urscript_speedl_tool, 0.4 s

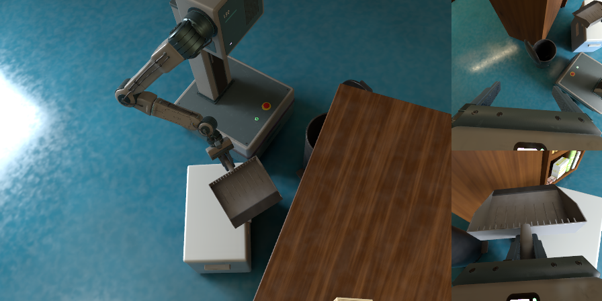R -193 1643 733, 36 73 -59, -86 1 -51, 22. L 383 1155 1284, 12 90 -42, -99 15 6, 110. Camera 2113, -11 89 44, 99 13 0

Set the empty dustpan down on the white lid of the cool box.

speedl(in_tool([-0.045, 0.147, 0.045, -0.51, 0.11, 0.50]), a=5) # right
rq_move(255) # right
speedl(in_tool([0.000, 0.000, 0.000, 0.00, 0.00, 0.00]), a=5) # left
rq_move(0) # left
